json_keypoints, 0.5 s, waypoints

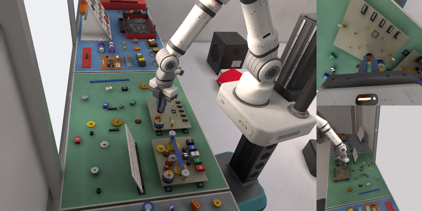R 481 -50 70, -1 0 -100, -46 89 0, 10. Base. Camera 852 659 730, -35 -69 -63, -92 37 10
{"arm": {"points": [481.9, -49.4, 190.5, 487.9, -63.1, 70.5, 474.1, -36.2, 70.5]}, "base": [0.0, 0.0, 0.000]}

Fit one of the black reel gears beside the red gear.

{"arm": {"points": [480.4, -49.0, 185.9, 484.1, -58.2, 65.9, 475.0, -40.4, 65.9]}, "base": [-0.1, 0.0, 0.000]}
